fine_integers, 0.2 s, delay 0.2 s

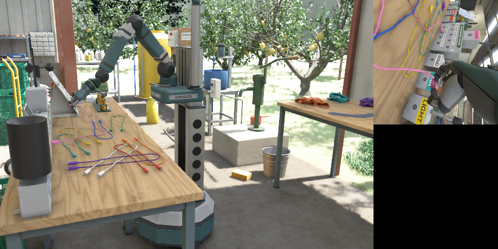R 652 139 119, 63 -37 -68, 50 87 -1, 5, tips 17 32 107, 24 60 108, 6 45 63. Base. Camera 753 1989 482, -37 -89 -25, -92 39 1
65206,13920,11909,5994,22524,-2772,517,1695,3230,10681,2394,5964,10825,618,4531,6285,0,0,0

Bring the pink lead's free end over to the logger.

67508,23520,15860,4615,22914,-2099,0,1971,4525,9980,2112,4639,10023,620,4541,6288,-2,0,1
